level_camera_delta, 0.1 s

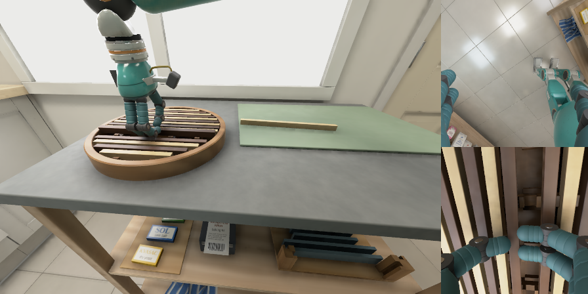R -155 156 319, 1 99 12, -9 12 -99, 6, tips 0 -13 129, 12 11 130, -12 11 130. L -433 -116 -230, 1 100 0, 69 -1 72, 126, tips 0 75 145, 12 -74 147, -12 -74 147. Base. Head -46 33. Camera 197, 0 54 84, 100 0 0

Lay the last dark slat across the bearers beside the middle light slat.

R500501499493500501494t500504497i500496498m500497498 B500500500 E500500
